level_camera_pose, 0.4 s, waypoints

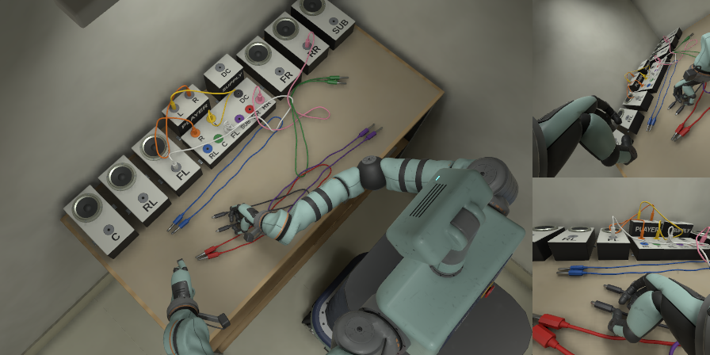R -100 1406 361, -57 78 -27, -31 10 94, 3, tips 15 28 91, 15 51 92, 6 36 62. L -187 1191 179, -8 97 25, 29 26 -92, 12, tips 14 -22 90, 14 -57 91, 5 -37 62. Base. Camera 1421, 0 94 34, 100 0 0
R475852340443578473469510594003t500500500i500500500m500500500 L453798295492597525529526408012t500500500i500500500m500500500 B500500500

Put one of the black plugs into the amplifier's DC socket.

R474855339441578479468501595003 L453798295492597525529526408013
